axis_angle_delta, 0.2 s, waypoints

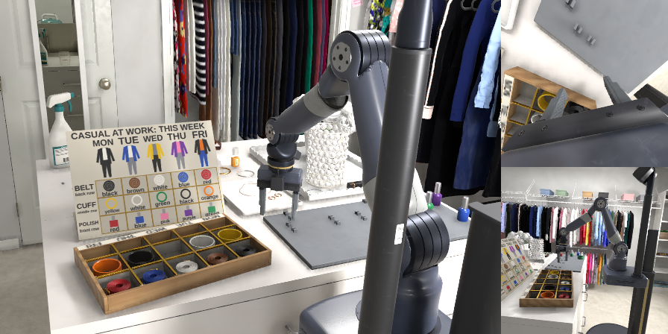R 497 56 1009, 0 0 -100, -59 -81 0, 72. Base. Camera -624 626 1592, 86 -37 -34, -39 -92 3

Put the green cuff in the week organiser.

position: -1.4 -5.2 -0.2; rotation: -0.96 0.28 -0.06 0.4
base: 0.0 0.0 0.0
